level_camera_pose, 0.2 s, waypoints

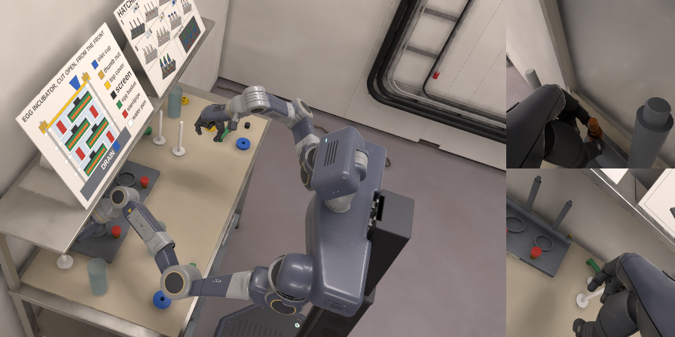R 63 1228 1196, -5 100 1, -94 -5 34, 25, tips 15 19 125, 15 75 125, 6 43 74, -10 40 66, -21 39 59. L -336 1410 901, -45 86 26, 63 10 77, 4, tips 17 -34 124, 15 -62 125, 7 -44 69, -10 -41 61, -21 -40 55. Base. Camera 2344, 13 75 65, 99 -17 0
R516807549495600501406495534025t500500500i500500500m500500500r500500500l500500500 L416853475455586526563510577004t500500500i500500500m500500500r500500500l500500500 B500500500

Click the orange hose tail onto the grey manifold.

Rm500500499l500500499 L416855475456586526565510576000t503462479i508539478m500500497r500500498l500499498
